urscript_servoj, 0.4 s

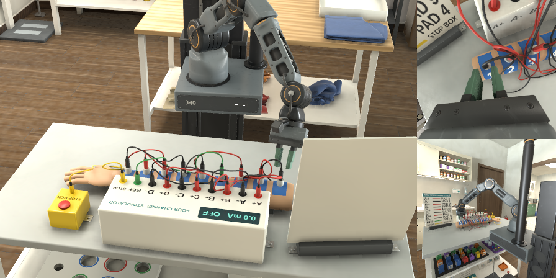R joints -33 44 85 -43 35 79, 603 261 141, 53 -13 -84, -24 -97 0, 21. Torso joints 518. Base. Camera 1871 183 1035, -83 -8 -54, -10 99 0
servoj([-0.5717, 0.7664, 1.4844, -0.7537, 0.6119, 1.3835])
rq_move(199)
set_torso([0.518])
set_base([0.000, 0.000, 0.0000])

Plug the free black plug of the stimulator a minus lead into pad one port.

servoj([-0.6356, 0.5665, 1.5885, -0.6784, 0.7260, 1.3339])
rq_move(91)
